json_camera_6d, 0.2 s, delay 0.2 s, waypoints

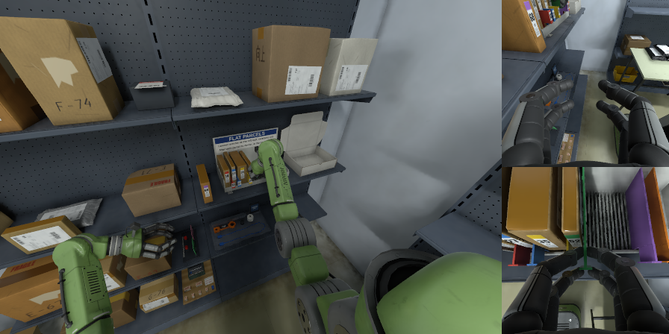R 28 37 853, -19 40 90, 93 -22 29, 0, tips 18 -7 146, 18 7 146, -18 11 146, -18 -10 146. L -306 273 638, 79 12 60, 47 52 -72, 36, tips 18 26 147, 18 -26 146, -18 -26 146, -18 26 146. Base. Head -22 35. Camera 1654, 0 -81 -58
{"right": {"position": [0.028, 0.037, 0.853], "rotation": [-0.314, -0.890, 0.330, 0.930, -0.219, 0.294], "gripper": 0.000, "thumb": [0.018, -0.007, 0.146], "index": [0.018, 0.007, 0.146], "middle": [-0.018, 0.011, 0.146], "ring": [-0.018, -0.010, 0.146]}, "left": {"position": [-0.306, 0.273, 0.638], "rotation": [0.396, -0.848, -0.351, 0.469, 0.516, -0.717], "gripper": 0.036, "thumb": [0.018, 0.026, 0.147], "index": [0.018, -0.026, 0.146], "middle": [-0.018, -0.026, 0.146], "ring": [-0.018, 0.026, 0.146]}, "base": [0.000, 0.000, 0.000], "head": [-0.376, 0.615]}

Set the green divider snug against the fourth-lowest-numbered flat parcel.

{"right": {"position": [0.024, 0.043, 0.860], "rotation": [-0.317, -0.890, 0.329, 0.930, -0.224, 0.291], "gripper": 0.001, "thumb": [0.018, 0.011, 0.137], "index": [0.018, -0.019, 0.130], "middle": [-0.018, -0.017, 0.130], "ring": [-0.018, 0.016, 0.131]}, "left": {"position": [-0.306, 0.273, 0.638], "rotation": [0.396, -0.848, -0.351, 0.469, 0.516, -0.717], "gripper": 0.037, "thumb": [0.018, 0.026, 0.147], "index": [0.018, -0.027, 0.147], "middle": [-0.018, -0.026, 0.146], "ring": [-0.018, 0.026, 0.146]}, "base": [0.000, 0.000, 0.000], "head": [-0.372, 0.615]}
